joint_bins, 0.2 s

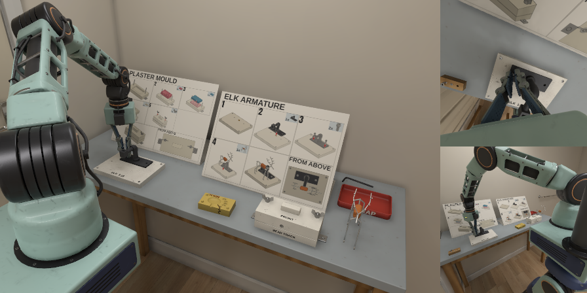R joints -53 63 -30 72 33 54 158, 523 364 45, 0 0 -100, 64 -77 0, 8. Torso joints 419. Camera -206 -438 636, 77 43 -48, 50 -87 2

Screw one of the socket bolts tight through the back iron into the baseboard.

128 129 126 127 131 129 140 0 128
